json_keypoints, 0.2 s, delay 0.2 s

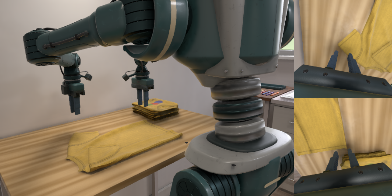R 532 -51 905, -1 0 -100, 98 18 -1, 30. L 571 259 914, 1 1 -100, -99 -17 -1, 31. Base. Camera -388 488 1186, 83 -51 -23, -53 -85 -2
{"right": {"points": [532.8, -50.5, 1025.0, 507.5, -55.2, 905.1, 556.7, -46.2, 904.8]}, "left": {"points": [570.4, 258.2, 1033.5, 546.1, 255.0, 913.4, 596.2, 263.5, 913.7]}, "base": [0.0, 0.0, 0.000]}

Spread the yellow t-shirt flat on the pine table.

{"right": {"points": [535.9, -52.1, 989.5, 512.3, -56.5, 869.7, 558.1, -48.2, 869.4]}, "left": {"points": [571.3, 259.2, 994.4, 547.2, 256.0, 874.1, 597.3, 264.5, 874.6]}}
